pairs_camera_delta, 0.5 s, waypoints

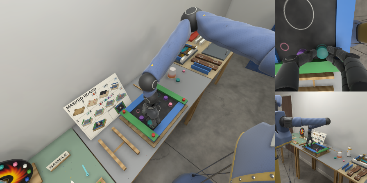R 84 201 881, 6 67 74, 63 55 -54, 28, tips 0 -24 176, 15 26 178, -15 27 177. Base. Camera 1773, -7 -67 -74

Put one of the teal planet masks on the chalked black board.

position x=+1 y=+7 z=+7 rotation rx=+0.2 ry=+0.1 rz=-0.1 grip=-15 thumb thumb_x=+0 thumb_y=+13 thumb_z=-5 index index_x=+0 index_y=-10 index_z=-3 middle middle_x=+0 middle_y=-10 middle_z=-3 | base forward=+0 left=+0 turn_left=+0.0
